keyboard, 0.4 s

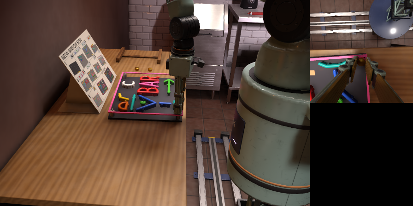R 114 625 1108, 0 100 0, -26 0 -97, 25. Base. Camera 694, 1 48 88, 100 -2 0

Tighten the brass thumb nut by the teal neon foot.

> r1 z11
